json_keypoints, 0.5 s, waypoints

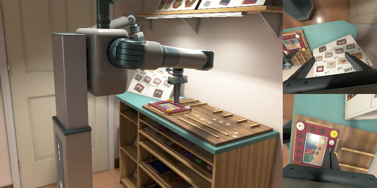R 595 125 53, 0 0 -100, 100 8 0, 3. L 525 465 314, 30 0 -95, 1 100 0, 128. Base. Camera -429 -1198 524, 48 84 -25, 87 -50 2
{"right": {"points": [595.8, 125.9, 173.2, 583.8, 124.5, 53.3, 606.8, 126.3, 53.2]}, "left": {"points": [489.4, 465.8, 428.1, 525.6, 539.3, 313.3, 524.5, 391.3, 313.7]}, "base": [0.0, 0.0, 0.000]}

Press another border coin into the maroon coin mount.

{"right": {"points": [594.6, 125.6, 158.1, 581.7, 123.6, 38.1, 608.1, 125.7, 38.1]}, "left": {"points": [489.3, 466.3, 428.0, 525.4, 539.7, 313.2, 524.4, 391.7, 313.6]}, "base": [-0.3, -0.2, 0.000]}
